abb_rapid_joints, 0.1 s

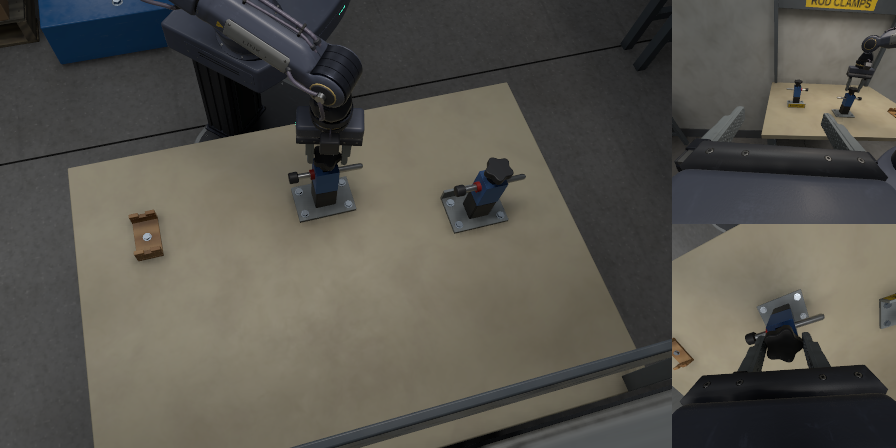R joints -109 -21 -116 100 -41 72 65, 395 -392 171, -1 0 -100, 87 49 -1, 50. L joints 40 -17 -5 133 69 77 49, 338 230 326, 69 -71 -16, -72 -69 -4, 110. Torso joints 533. Base. Camera 647 -891 1074, -17 39 -90, 87 50 5
T_ROB_R: MoveAbsJ [-109.4,-20.8,-116.5,100.1,-40.7,72.1,65.2], vmax, fine, tool0;
T_ROB_R: g_MoveTo 50.0;
T_ROB_L: MoveAbsJ [40.0,-16.9,-5.4,133.5,69.0,76.5,48.9], vmax, fine, tool0;
T_ROB_L: g_MoveTo 110.0;
Set_torso [533.5];
Set_base [0.0,0.0,0.0];

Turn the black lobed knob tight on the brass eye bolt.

T_ROB_R: MoveAbsJ [-110.1,-20.0,-118.0,100.4,-39.9,70.9,93.4], vmax, fine, tool0;
T_ROB_R: g_MoveTo 44.1;
T_ROB_L: MoveAbsJ [40.0,-16.8,-5.4,133.5,69.0,76.5,48.9], vmax, fine, tool0;
